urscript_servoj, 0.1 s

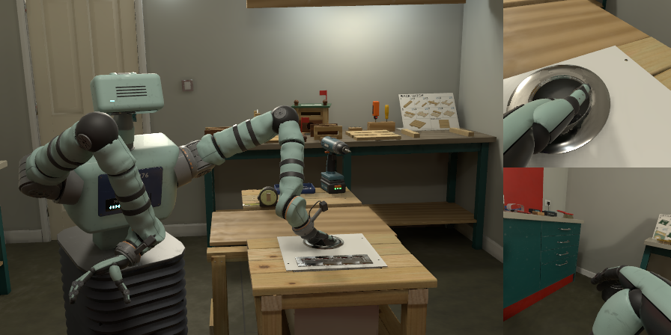R joints 138 17 -135 123 -112 100 19, 432 -188 828, 58 -33 -75, -29 -94 19, 81, tips 13 -19 99, 18 97 99, 3 98 101. L joints -47 136 25 115 90 -71 -116, 444 480 778, 62 27 -73, 73 -55 41, 0, tips 55 -81 65, 18 -61 86, 4 -63 91. Torso joints 139. Base. Camera 1513 -464 1337, -83 53 -20, 54 84 -3
servoj([2.4167, 0.2955, -2.3520, 2.1464, -1.9560, 1.7385, 0.3403]) # right
rq_move(0) # right
set_thumb([0.013, -0.019, 0.099]) # right
set_index([0.018, 0.097, 0.099]) # right
set_middle([0.003, 0.098, 0.101]) # right
servoj([-0.8176, 2.3749, 0.4334, 2.0135, 1.5751, -1.2461, -2.0242]) # left
rq_move(255) # left
set_thumb([0.055, -0.081, 0.065]) # left
set_index([0.018, -0.061, 0.086]) # left
set_middle([0.004, -0.063, 0.091]) # left
set_torso([0.139])
set_base([0.000, 0.000, 0.0000])

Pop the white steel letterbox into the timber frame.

servoj([2.4208, 0.2968, -2.3503, 2.1489, -1.9544, 1.7402, 0.3397]) # right
set_thumb([0.012, -0.019, 0.099]) # right
set_middle([0.003, 0.099, 0.101]) # right
servoj([-0.8053, 2.3392, 0.4159, 2.0417, 1.5295, -1.2490, -1.9928]) # left
rq_move(254) # left
set_thumb([0.054, -0.080, 0.067]) # left
set_index([0.019, -0.067, 0.088]) # left
set_middle([0.004, -0.079, 0.096]) # left
set_base([0.000, 0.000, 0.0003])
